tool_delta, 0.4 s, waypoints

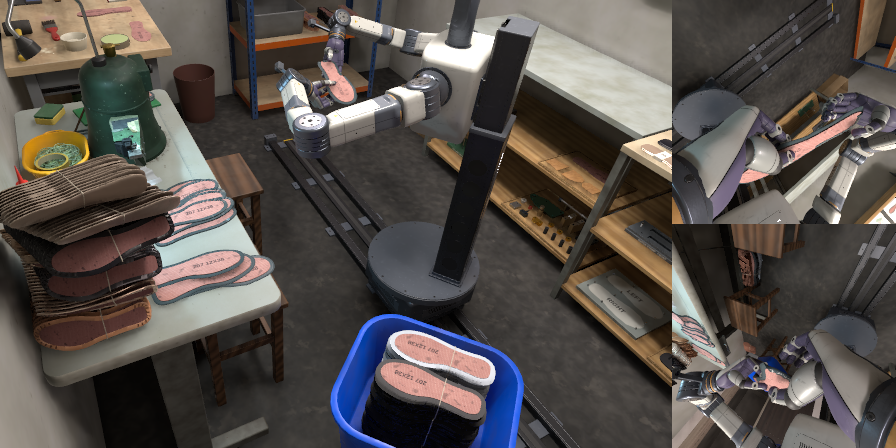R 18 782 1773, -4 -2 -100, -14 99 -1, 47, tips 15 15 124, 21 77 125, 5 77 125, -12 79 122, -27 80 109. L 35 797 1652, 78 -9 63, 9 -96 -25, 0, tips 15 -35 124, 22 -50 126, 4 -51 124, -12 -47 122, -28 -49 109. Base. Camera 1706, 4 65 76, 100 -6 0

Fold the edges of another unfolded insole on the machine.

R500500454500500500501t500500500i500500500m500500500r499500500l500500500 L499502496501503500500t501488496i498511496m500500500r500501499l501500500 B500500500
